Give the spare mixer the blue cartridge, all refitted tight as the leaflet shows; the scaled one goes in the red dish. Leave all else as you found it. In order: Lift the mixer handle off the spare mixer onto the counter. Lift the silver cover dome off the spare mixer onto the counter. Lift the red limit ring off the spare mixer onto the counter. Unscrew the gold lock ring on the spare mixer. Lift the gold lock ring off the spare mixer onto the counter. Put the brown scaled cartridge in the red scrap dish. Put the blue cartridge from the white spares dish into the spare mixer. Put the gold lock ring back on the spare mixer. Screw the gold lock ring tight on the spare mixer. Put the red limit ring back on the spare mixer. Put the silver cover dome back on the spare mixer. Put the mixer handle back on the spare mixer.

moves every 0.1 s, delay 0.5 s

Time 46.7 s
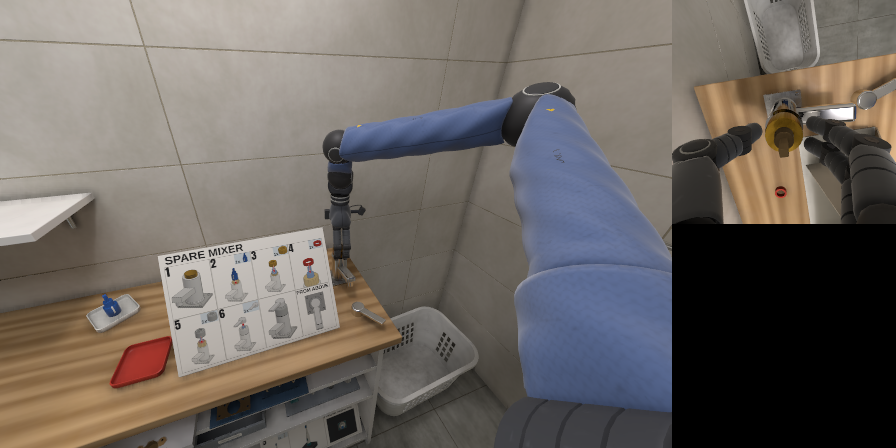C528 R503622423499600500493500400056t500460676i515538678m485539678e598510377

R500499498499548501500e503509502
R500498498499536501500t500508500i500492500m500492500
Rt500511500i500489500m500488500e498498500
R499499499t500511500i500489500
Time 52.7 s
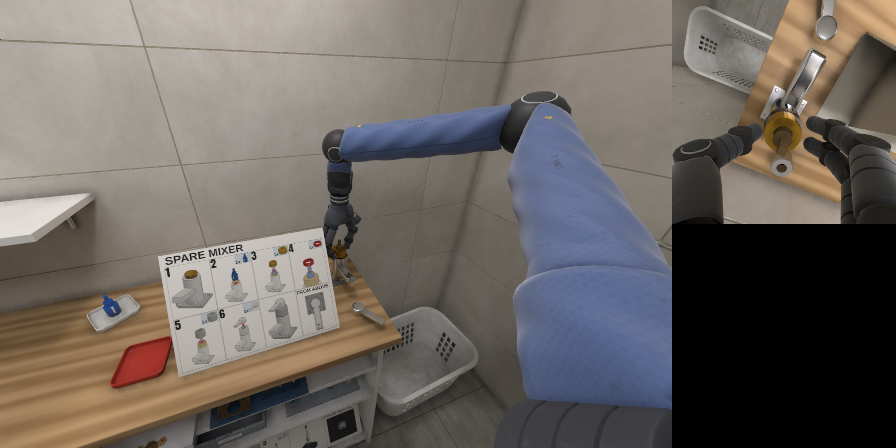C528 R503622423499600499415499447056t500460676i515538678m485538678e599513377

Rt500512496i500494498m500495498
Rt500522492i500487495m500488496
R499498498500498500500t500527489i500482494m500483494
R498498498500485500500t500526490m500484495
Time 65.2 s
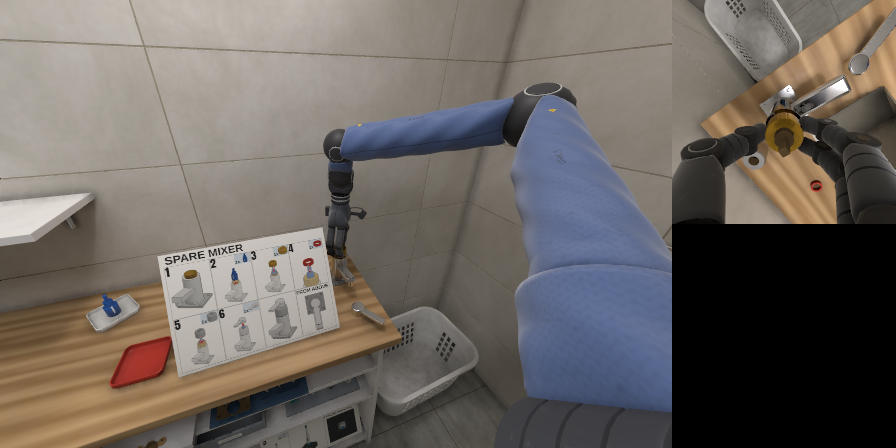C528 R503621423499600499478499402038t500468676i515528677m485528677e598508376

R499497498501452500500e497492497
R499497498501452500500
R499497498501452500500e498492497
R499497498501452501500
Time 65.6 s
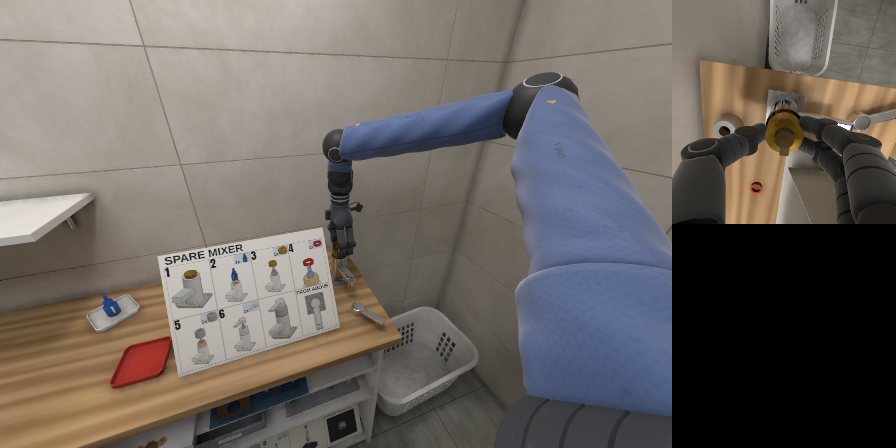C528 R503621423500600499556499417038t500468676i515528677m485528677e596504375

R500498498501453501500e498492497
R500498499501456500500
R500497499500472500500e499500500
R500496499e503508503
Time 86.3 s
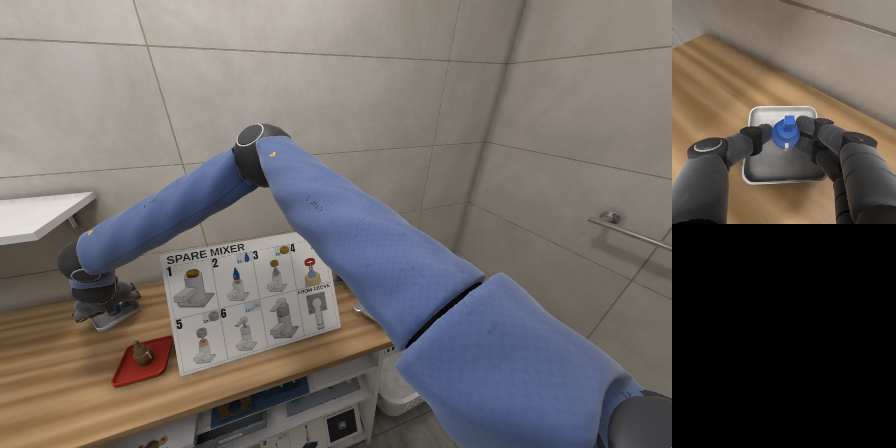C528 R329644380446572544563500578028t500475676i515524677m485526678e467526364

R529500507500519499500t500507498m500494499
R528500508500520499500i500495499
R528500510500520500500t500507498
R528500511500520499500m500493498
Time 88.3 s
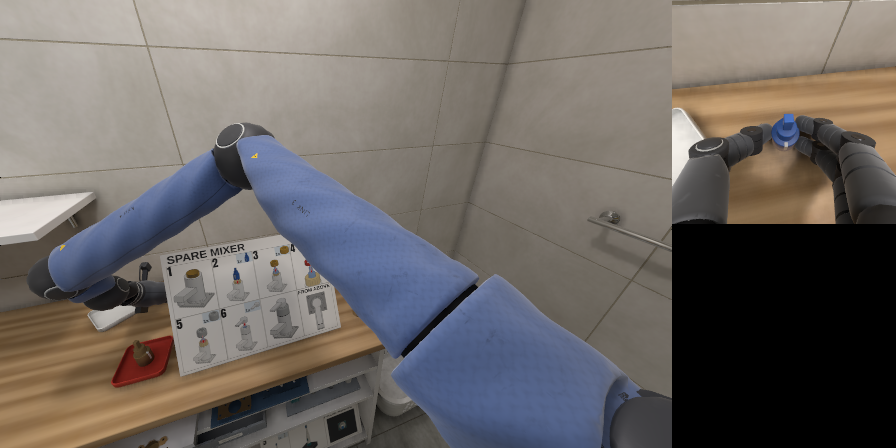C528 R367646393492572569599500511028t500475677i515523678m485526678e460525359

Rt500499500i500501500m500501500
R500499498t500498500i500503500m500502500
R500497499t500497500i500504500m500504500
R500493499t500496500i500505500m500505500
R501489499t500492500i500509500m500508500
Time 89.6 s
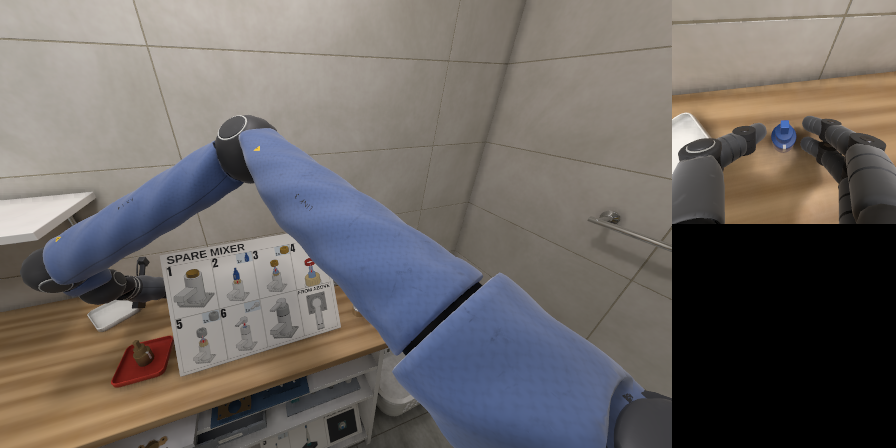C528 R367640393492573568599500512044t500467677i515532678m485534678e463519358

R498481502481499495500t500504499i500496500m500497500e500491496
R498481501482498495500t500499500i500499500m500499500e495497495
R499485501482498495500i500501500e490505495
R499488502483499495500t500497501i500502500e483507490
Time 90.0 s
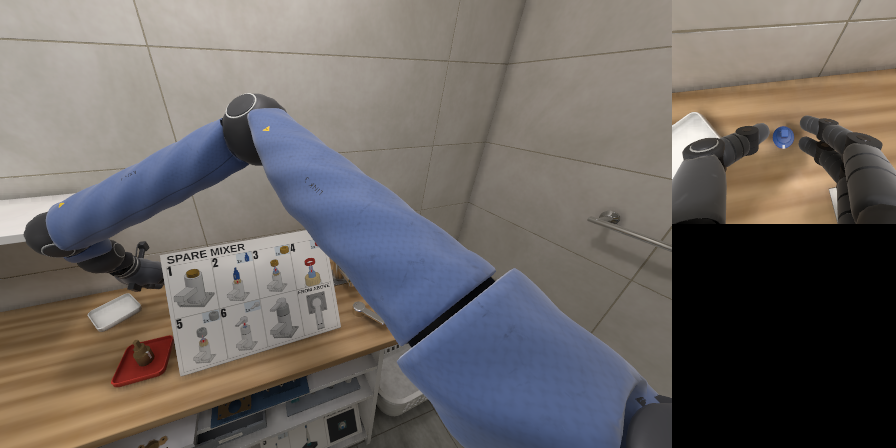C528 R367634393495585553599498513039t500470676i515530678m485531678e467513360

R498492502484499495500e477508485
R498497501486499495500e475513484
R499503500492499497500
R500508499
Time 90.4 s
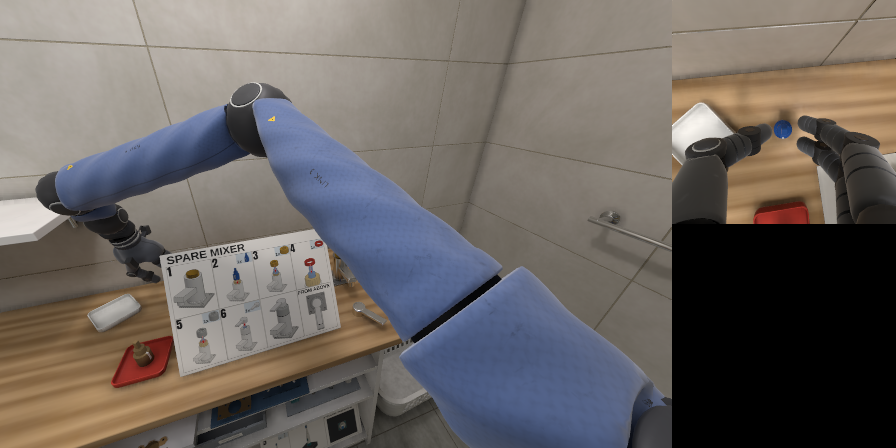C528 R366627393501596528599495515032t500473676i515527678m485528678e469510359

R501507499
R501504499500500500500
hold
hold
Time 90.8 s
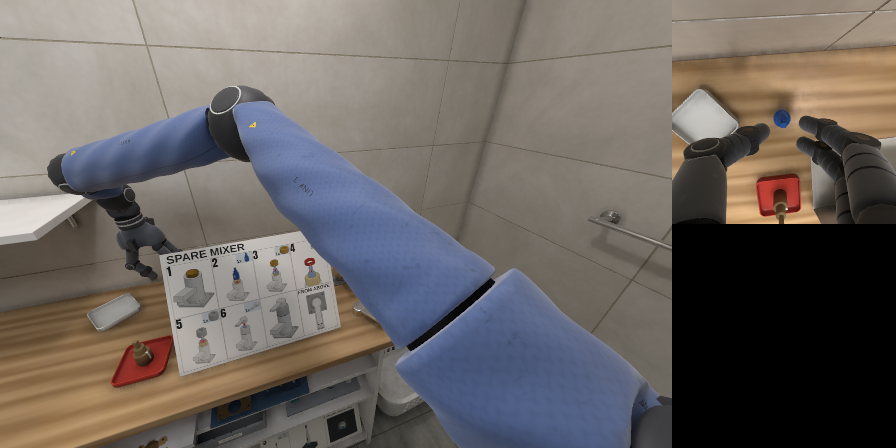C528 R366624394508600503598492519036t500470677i515529678m485528678e461513354

hold
R500506498
R500514498
R500522498
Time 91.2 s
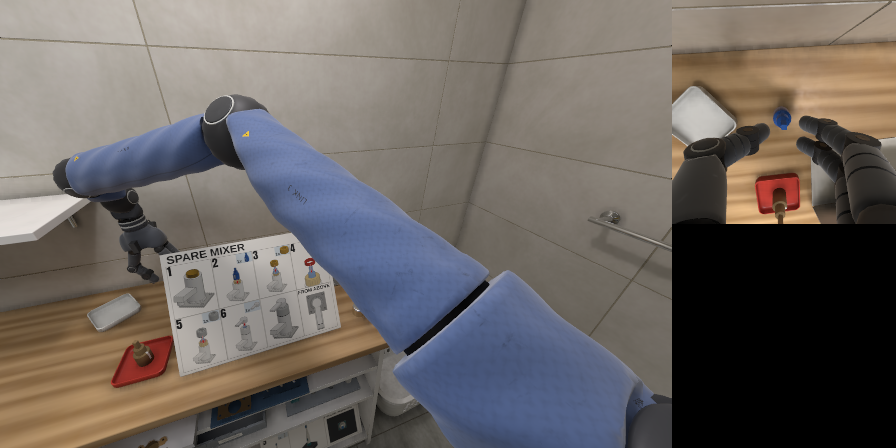C528 R366627394508600502598491520036t500470677i515529678m485528678e460514354

R500525498t500504500i500496500m500497500
R500522498t500503499i500498500m500499500
R500514498t500506498i500496499m500497499
R500507498t500501500i500499500m500501500
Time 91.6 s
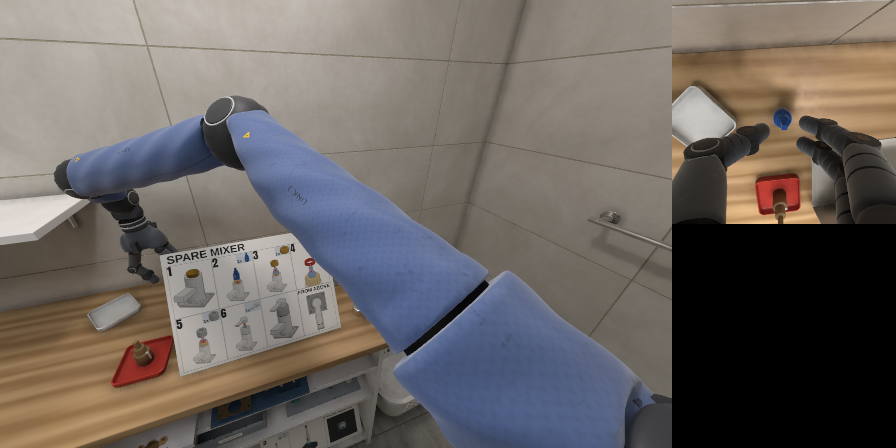C528 R366628394508600502598491520036t500470677i515529678m485528678e460515355

R500503498t500503500i500498500m500498500
Rt500499501m500499501
Rt500501500m500499500
R500499499t500502500i500498500m500498500
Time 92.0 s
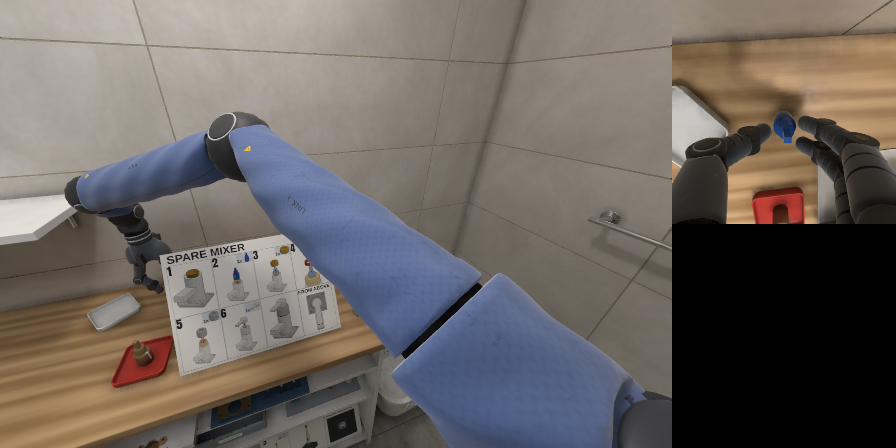C528 R366638394509600502598491520032t500472677i515527678m485527678e460521356

Rt500504500i500496500m500496500
Ri500496500
Rt500504500i500496500m500496500
Rt500504500i500496500m500496500
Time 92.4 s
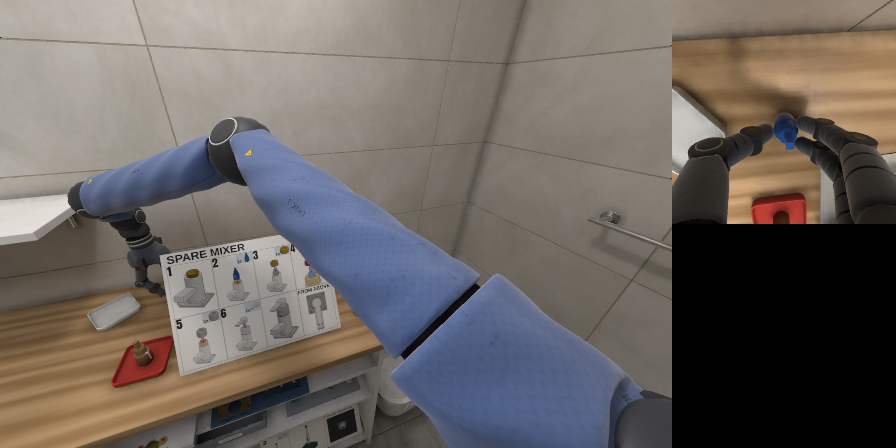C528 R366641393509600502598491520028t500475676i515524678m485525678e459522357

Ri500496500m500496500
Rt500499500i500501500m500496500
Rt500502499i500498499m500499499
Rt500505498i500496498m500497498
Ri500496499
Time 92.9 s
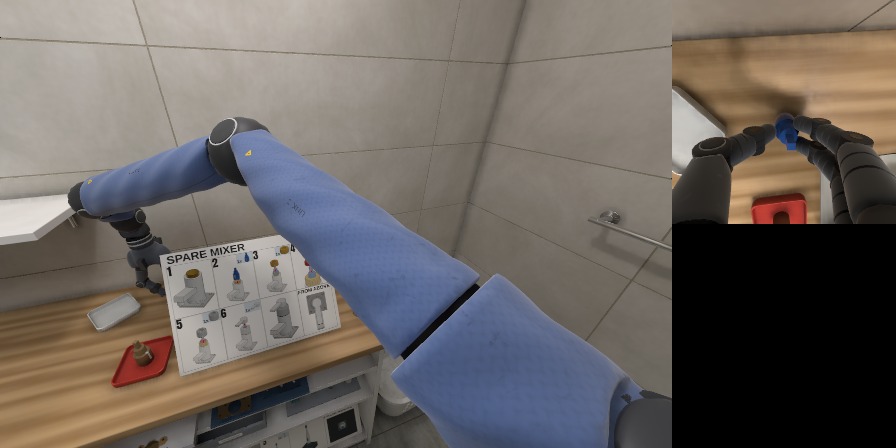C528 R366641394508600502598491520019t500479676i515521678m485521678e459522357

R501496499m500497499
R501493499
R500487499
R501480498
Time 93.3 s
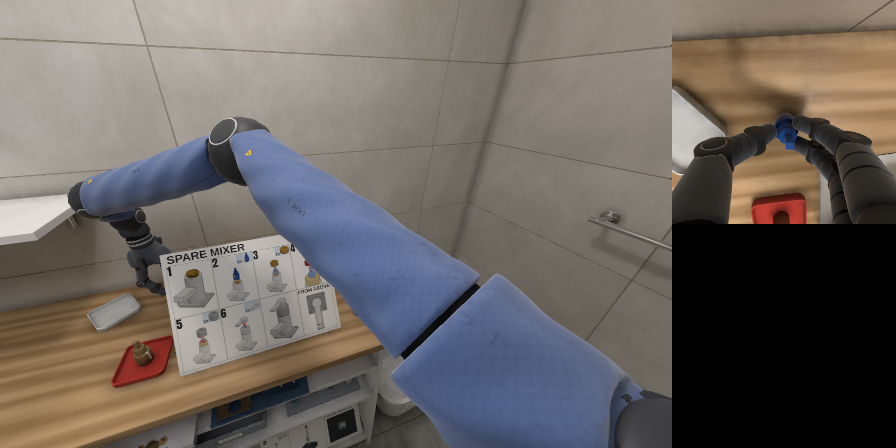C528 R366641394509600502598491520018t500479676i515520678m485520678e459522357

R507469500
R515460503
R527459507m500497499
R537466510t500504499i500497499
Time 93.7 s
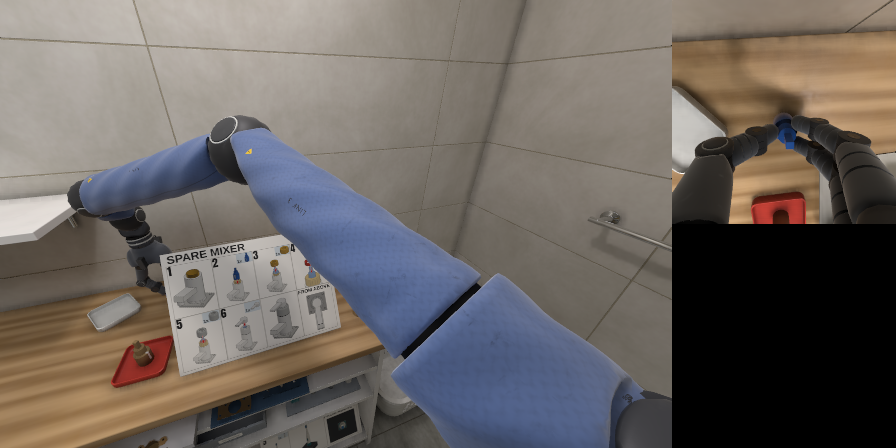C528 R366639394508600502598491520015t500482676i515519678m485520677e460521356

R544473513m500496499
R547477513499499499500t500505498i500496498
R549480513
R549483514500499500500
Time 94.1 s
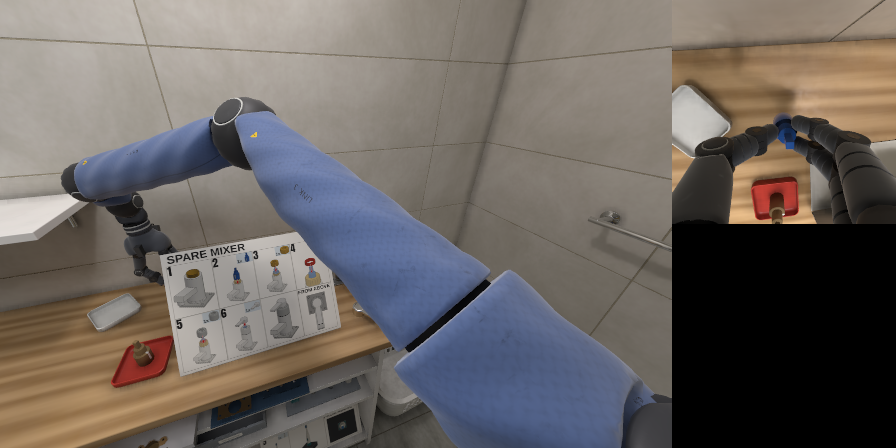C528 R370625395508600502598492520015t500482676i515519678m485520677e468510358

R549485514500499500500
R550486514499499499500
R549487514499498499500e540488509
R550488514e541488507
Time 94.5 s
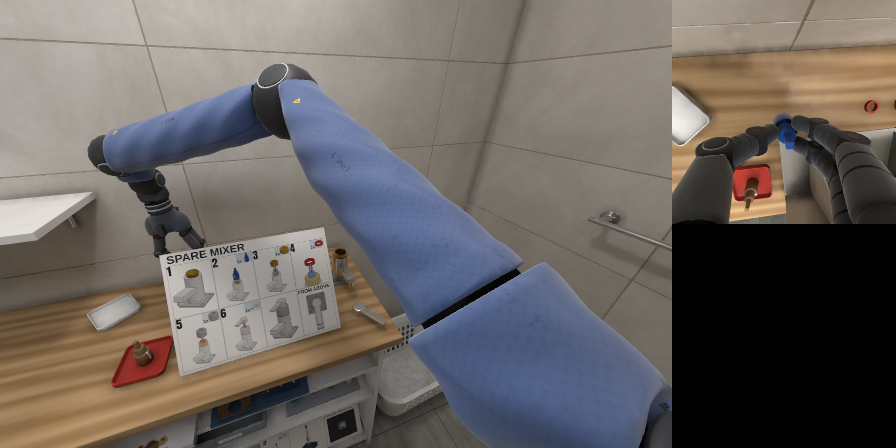C528 R389614400508600502597492521015t500482676i515519678m485520678e487499366

R550488514500499499500
R550489514500498499500
R550489514
R550490514500499499500
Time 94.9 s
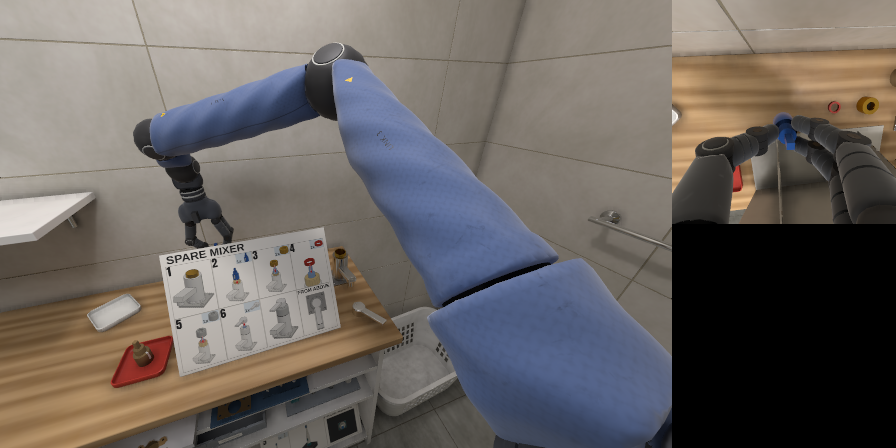C528 R411608407508600502597492522015t500482675i515519677m485520678e508493372

R550489513500498499500
R550490512e541495501
R551490512500499499500e541495499
R551491511500499499500e541497498
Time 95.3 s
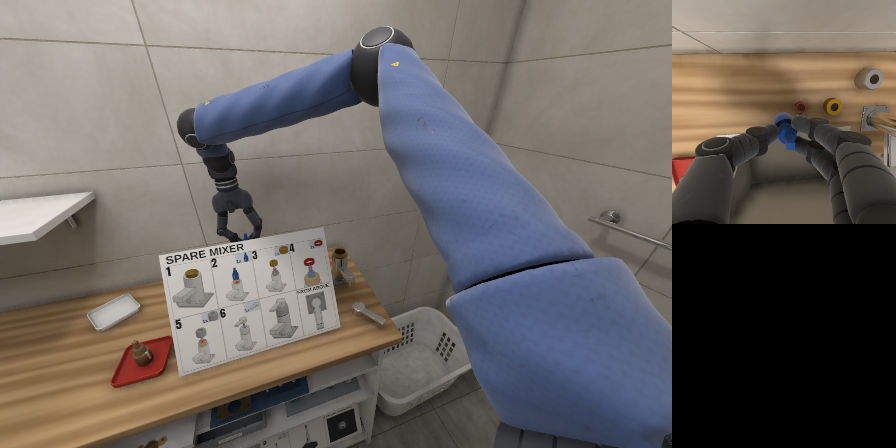C528 R432604414508600503596492525015t500482675i515519677m485520678e528488375

R552492510500499499500e542499497
R552492508500499499500e542500496
R552494505500499499500e543501495
R552496502e544502494
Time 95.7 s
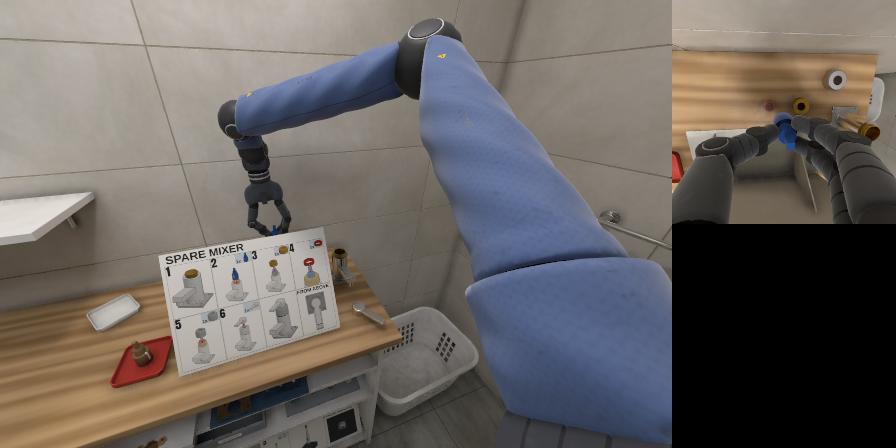C528 R452601419508600503596492527015t500482675i515519677m485520678e543486375

R552501499500499500500e545505494
R549507496
R537517495
R521523496
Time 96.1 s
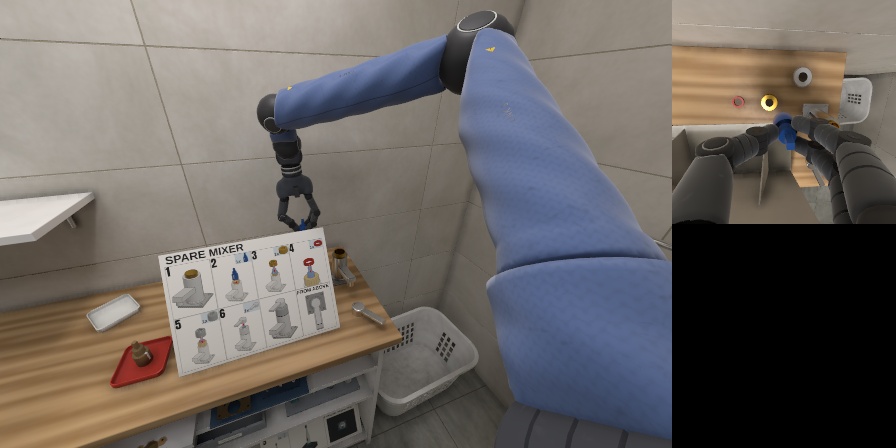C528 R474598424508600503595492528015t500482675i515519677m485520678e563484373

R508521497
R502515498500500499500
R500508498
R500503499
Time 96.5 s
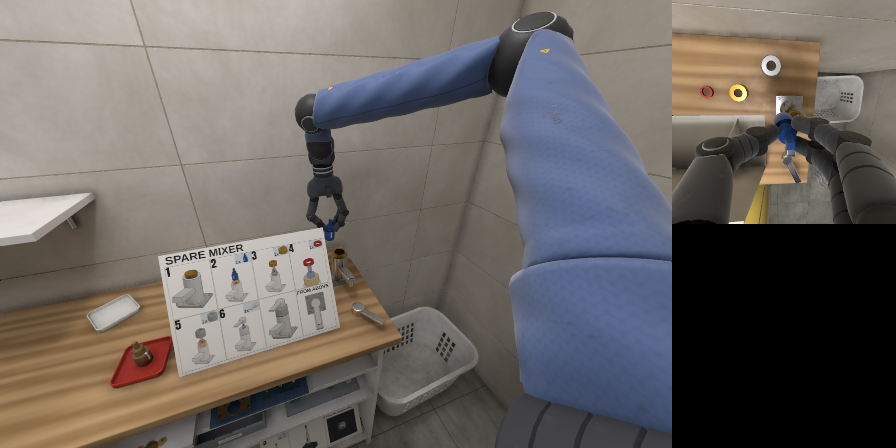C528 R499600424507600503595492530015t500482675i515519677m485520678e586488370

R500500499
hold
hold
hold
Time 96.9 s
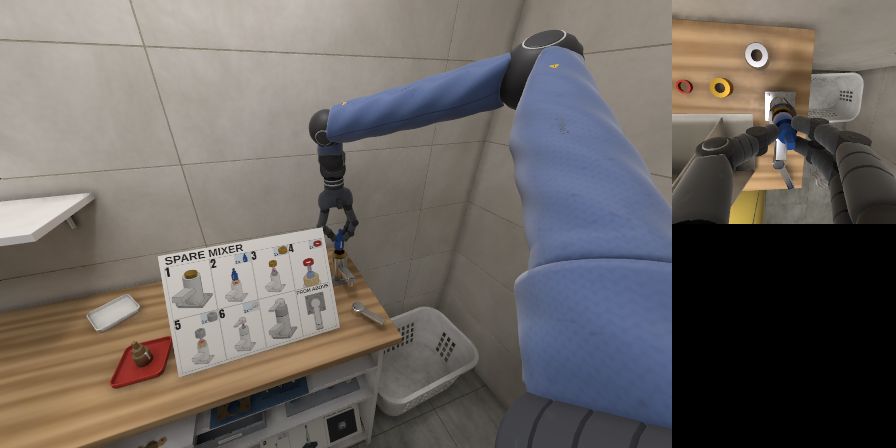C528 R503609423508600503595492530015t500482675i515519677m485520678e588492371

hold
hold
hold
R499498498
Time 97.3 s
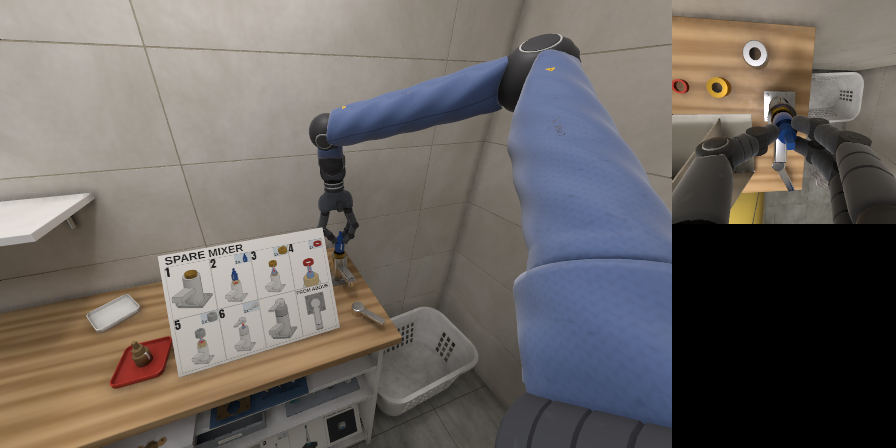C528 R503610423508600503595492530015t500482675i515519677m485520678e588492372

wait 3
R498499499499501497500
R496500500499502495500
R495501500499502496500
hold
R501501498
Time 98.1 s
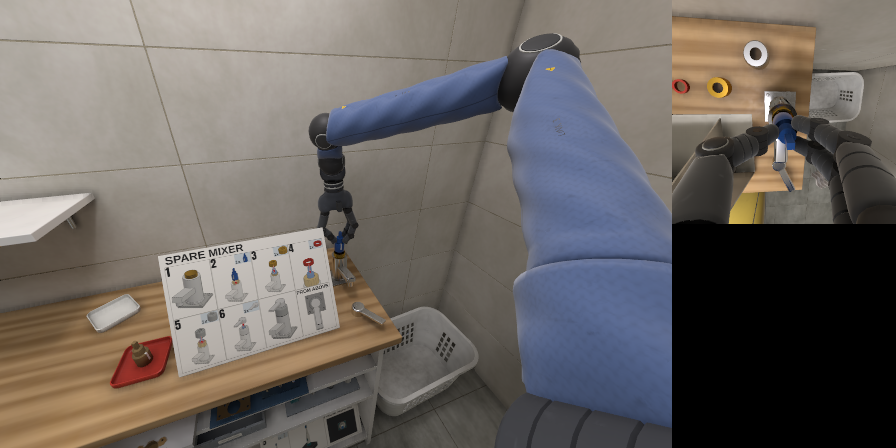C528 R502610423508600503595492530015t500482675i515519677m485520678e588492372

R501502498
R499504498
R498504499
R499502499
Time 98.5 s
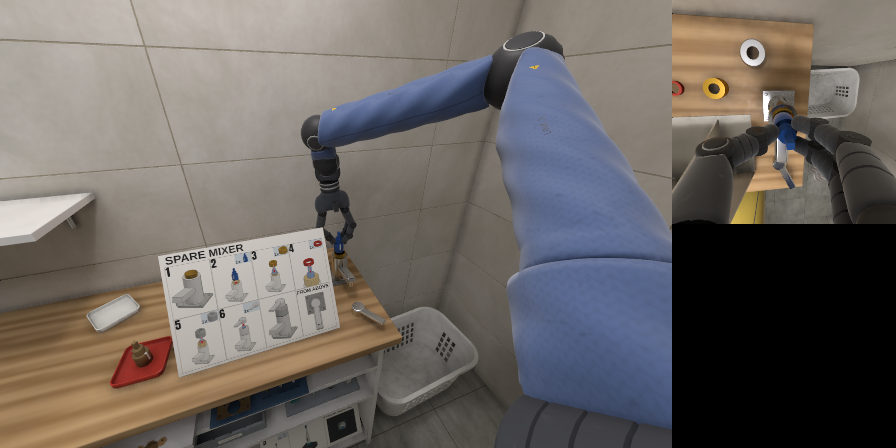C528 R502611424513599501595487528015t500482675i515519677m485520678e582491373

hold
hold
hold
R499502498
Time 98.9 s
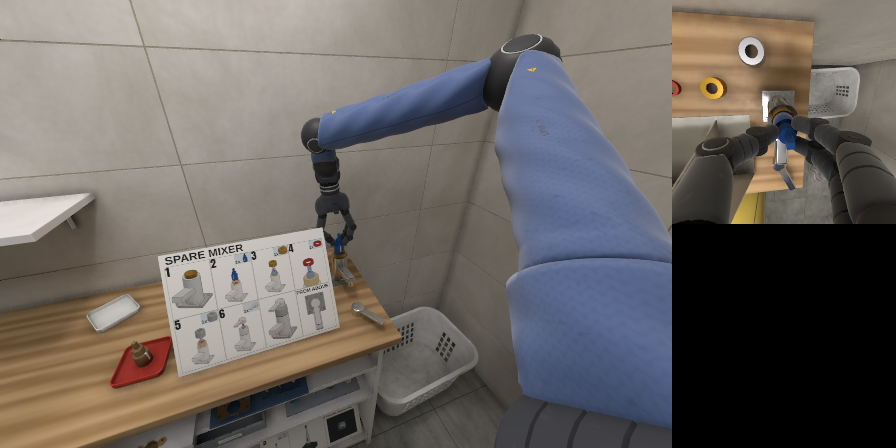C528 R502613424513599501595487528015t500483675i515519678m485520678e582492374

R499505499
R499508499e498504503
R499508499
R499506498
R499503498m500495498
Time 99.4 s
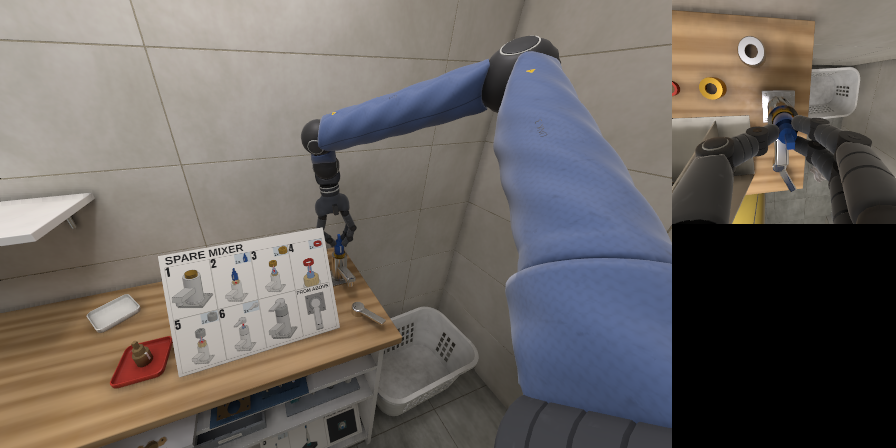C528 R502613424513599501595487528015t500483675i515519678m485520678e582493374

hold
hold
hold
R499498499t500502499i500496499m500496498
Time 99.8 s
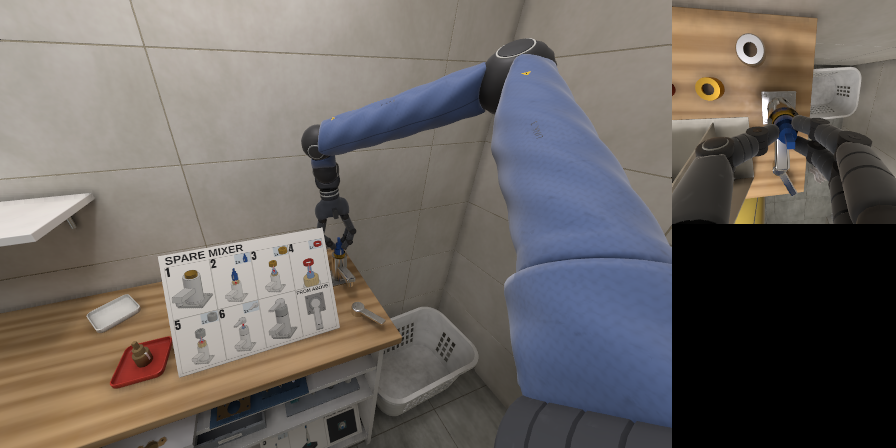C528 R502617424513599501595487528015t500483675i515519678m485520678e581494375

R499497499t500496500i500501499m500501499
Rt500489501i500507500m500506500
R499495498t500488502i500509501m500508501
R500490498i500508501m500507501
R500483498
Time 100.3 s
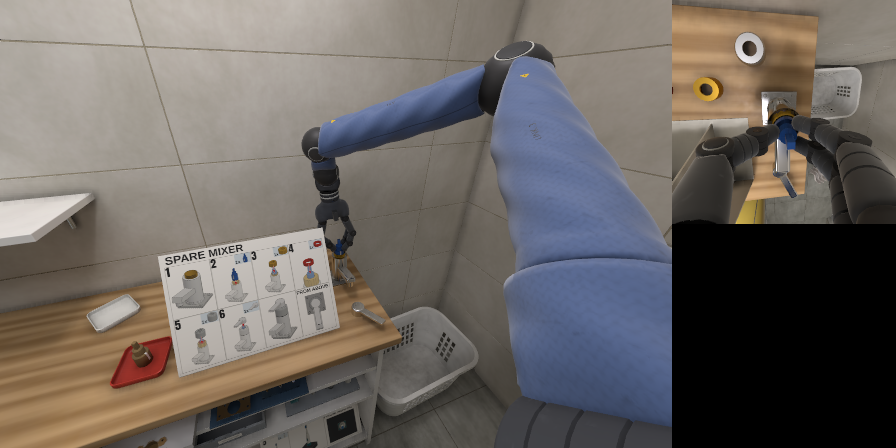C528 R502618424513599501595487528015t500483675i515519678m485520678e581494375

R500476499
R498471499t500496500i500504500m500503500
R489471498t500488500i500512500m500511500
R479477498500499500500t500488500m500512500
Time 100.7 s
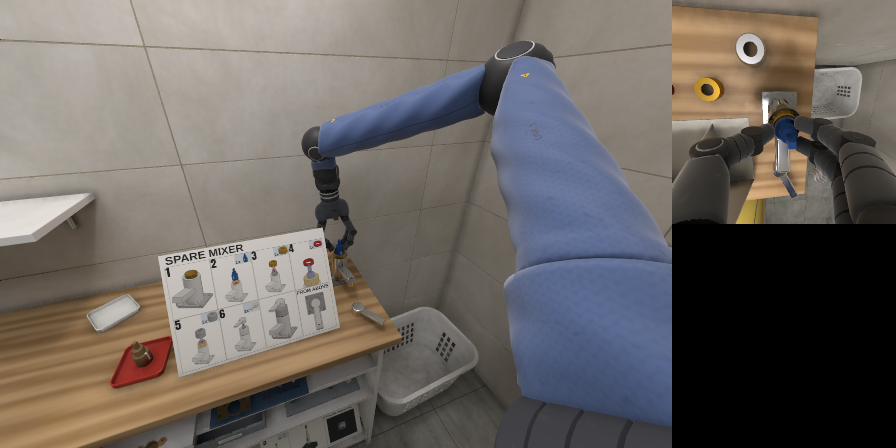C528 R501617424513599501595487528031t500473676i515526678m485526678e581493374

R468495498500499501500m500509500e476497504
R462514498500499502500e472507510
R462526498500498503500e474515514
R464530498500498504500
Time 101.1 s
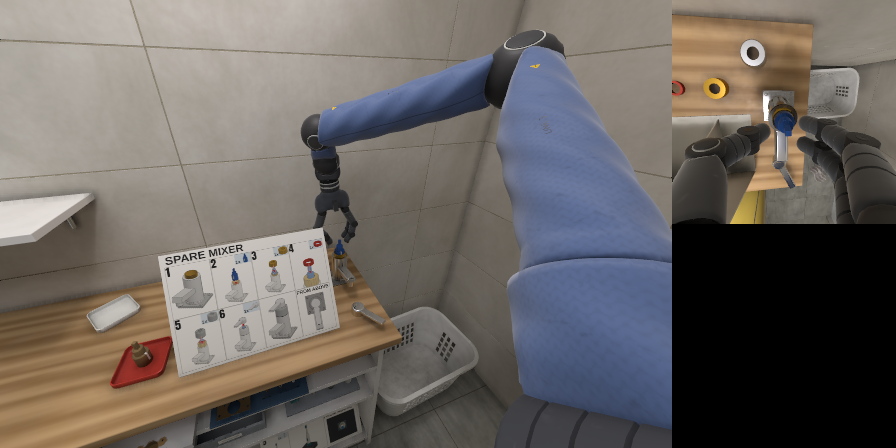C528 R501607424513599501595488528039t500469677i515530678m485530678e581489372

R467532497500498504500
R468534497500498504500
R470536498501498504500
R473536498501498503500
